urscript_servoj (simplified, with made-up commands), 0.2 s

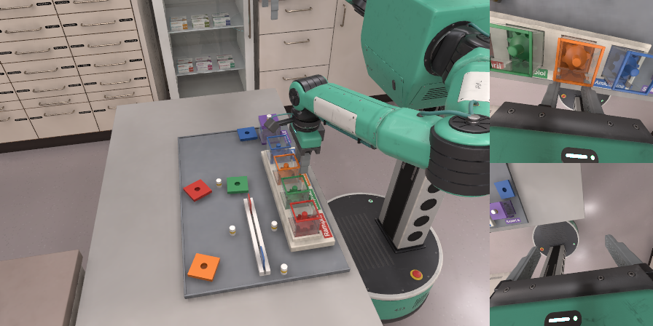R joints 123 61 -93 124 -62 102 -114, 416 -268 317, 0 0 -100, 0 -100 0, 110. L joints 101 52 -109 128 -93 78 -106, 448 211 81, 2 0 -100, -3 -100 0, 35. Torso joints 665. Base. Camera 709 896 716, -12 -74 -66, -98 19 -3
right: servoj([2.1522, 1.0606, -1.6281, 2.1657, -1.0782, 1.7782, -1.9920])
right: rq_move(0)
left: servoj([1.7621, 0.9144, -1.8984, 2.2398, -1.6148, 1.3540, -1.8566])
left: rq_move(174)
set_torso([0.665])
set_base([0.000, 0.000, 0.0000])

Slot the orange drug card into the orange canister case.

left: servoj([1.7603, 0.9118, -1.8983, 2.2381, -1.6150, 1.3534, -1.8645])
left: rq_move(151)
